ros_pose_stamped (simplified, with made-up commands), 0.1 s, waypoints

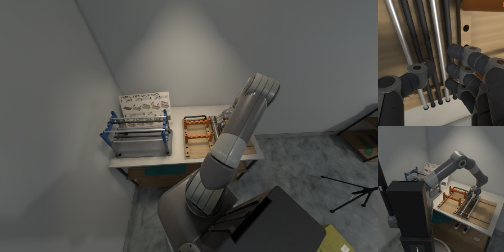R 394 -490 129, 19 22 -96, 63 72 29, 15, tips 0 -20 175, 30 18 178, 0 18 178, -30 19 178. Base. Head -35 50. Camera 3 113 920, 52 -36 -77, -57 -82 0
pose: {position: {x: 0.3945, y: -0.4897, z: 0.1291}, orientation: {x: 0.349, y: 0.926, z: 0.137, w: 0.049}}
gripper: {position: 0.0147}
thumb: {thumb_x: 0.0000, thumb_y: -0.0203, thumb_z: 0.1754}
index: {index_x: 0.0303, index_y: 0.0181, index_z: 0.1776}
middle: {middle_x: 0.0000, middle_y: 0.0177, middle_z: 0.1781}
ring: {ring_x: -0.0303, ring_y: 0.0185, ring_z: 0.1780}
base: {forward: 0.0000, left: 0.0000, turn_left: 0.000}
head: {pan: -0.608, tilt: 0.878}

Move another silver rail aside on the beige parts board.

pose: {position: {x: 0.3722, y: -0.5352, z: 0.0877}, orientation: {x: 0.274, y: 0.948, z: 0.155, w: 0.045}}
gripper: {position: 0.0148}
thumb: {thumb_x: 0.0000, thumb_y: -0.0207, thumb_z: 0.1753}
index: {index_x: 0.0303, index_y: 0.0177, index_z: 0.1775}
middle: {middle_x: 0.0000, middle_y: 0.0176, middle_z: 0.1781}
ring: {ring_x: -0.0303, ring_y: 0.0188, ring_z: 0.1779}
base: {forward: 0.0000, left: 0.0000, turn_left: 0.001}
head: {pan: -0.599, tilt: 0.880}
